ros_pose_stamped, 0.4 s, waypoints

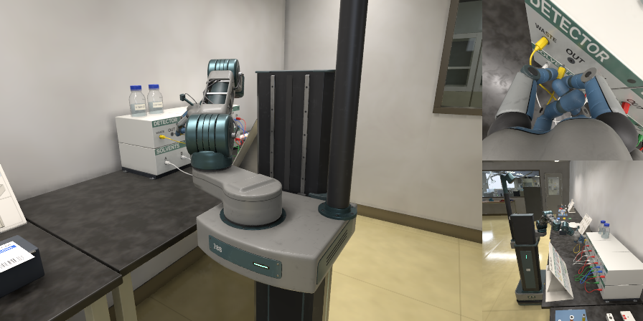R -308 -601 992, 21 -66 -72, -96 -3 -26, 0, tips 0 -25 160, 7 0 150, 0 -12 139, 23 0 98. Base. Camera 607 357 1250, -78 -55 -29, -57 82 -2
pose: {position: {x: -0.3081, y: -0.6011, z: 0.9924}, orientation: {x: 0.632, y: -0.679, z: 0.338, w: 0.157}}
gripper: {position: 0.0000}
thumb: {thumb_x: 0.0000, thumb_y: -0.0249, thumb_z: 0.1595}
index: {index_x: 0.0074, index_y: 0.0000, index_z: 0.1504}
middle: {middle_x: 0.0000, middle_y: -0.0120, middle_z: 0.1393}
ring: {ring_x: 0.0233, ring_y: 0.0000, ring_z: 0.0979}
base: {forward: 0.0000, left: 0.0000, turn_left: 0.000}

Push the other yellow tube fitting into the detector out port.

pose: {position: {x: -0.3089, y: -0.6057, z: 0.9868}, orientation: {x: 0.630, y: -0.680, z: 0.337, w: 0.161}}
thumb: {thumb_x: 0.0000, thumb_y: 0.0035, thumb_z: 0.1448}
index: {index_x: -0.0079, index_y: 0.0000, index_z: 0.1388}
middle: {middle_x: 0.0000, middle_y: -0.0057, middle_z: 0.1445}
ring: {ring_x: 0.0233, ring_y: 0.0000, ring_z: 0.0978}
base: {forward: 0.0002, left: 0.0000, turn_left: 0.000}
